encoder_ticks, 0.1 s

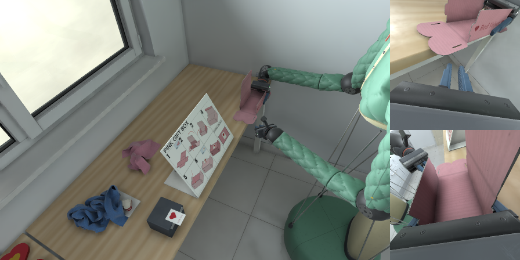R joints 8 19 2 74 -99 94 -100, 667 -305 766, -2 90 -44, 100 3 0, 105. L joints -11 2 -29 96 24 -28 149, 568 -120 733, 64 -59 -49, -68 -73 0, 16. Torso joints 906. Base. Camera 241 924 1802, 43 -57 -70, -85 -52 -10
2144,2262,2069,2884,923,3122,909,105,1925,2074,1721,3135,2318,1734,3738,16,906,0,0,2048

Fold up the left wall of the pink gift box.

2143,2262,2070,2884,923,3123,908,104,1951,2063,1730,3112,2325,1725,3735,16,906,0,0,2048
